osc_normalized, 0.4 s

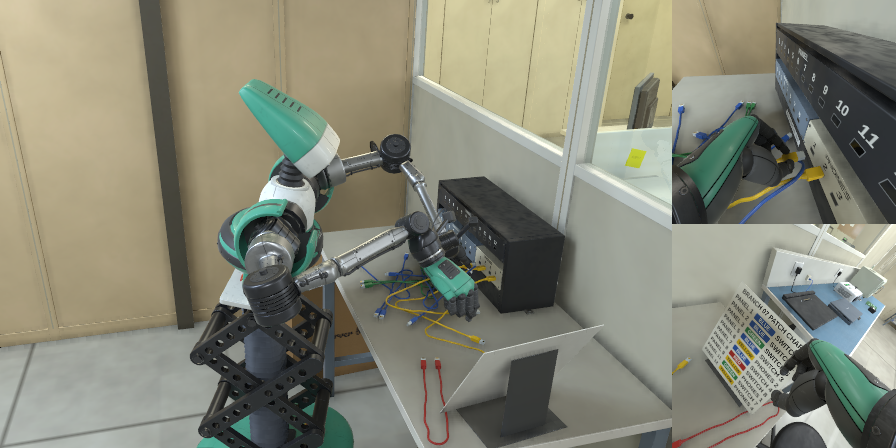R 488 -348 1048, 13 16 -98, 76 -65 -1, 14, tips 15 26 124, 15 68 126, 6 44 74, -10 40 66, -21 39 59. L 563 246 858, 58 24 -77, 40 -92 2, 0, tips 15 -37 124, 16 -60 125, 7 -45 63, -10 -43 56, -22 -42 50. Base. Camera 344 -1529 1776, -10 91 -41, 99 11 0

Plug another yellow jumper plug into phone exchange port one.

[0.000, 0.000, 0.000, 0.000, 0.000, 0.000, 0.69, 0.000, 0.000, 0.000, 0.000, 0.000, 0.000, 0.000, 0.000, 0.000, 0.000, 0.000, 0.000, 0.000, 0.000, 0.000, 0.049, 0.029, 0.028, 0.071, 0.005, -0.021, 1.00, 0.000, 0.000, 0.000, 0.000, 0.000, 0.000, 0.000, 0.000, 0.000, 0.000, 0.000, 0.000, 0.000, 0.000, 0.000, 0.000, 0.000, 0.000]
